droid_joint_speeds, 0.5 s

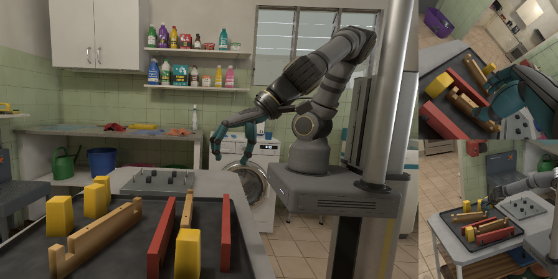R joints 51 -24 103 114 -26 36 76, 357 325 221, 15 0 -99, 99 1 15, 39, tips 13 14 105, 18 65 106, 3 64 105. Torso joints 550. Base. Camera 397 785 325, 1 -99 -15, -100 -2 4

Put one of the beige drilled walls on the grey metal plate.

[0.62, -0.59, 0.17, 0.29, -0.20, -1.01, 0.36, 0.61, 0.000, 0.005, -0.001, 0.000, -0.005, 0.000, 0.000, -0.003, -0.001, -0.001, 0.000, 0.000, 0.000]
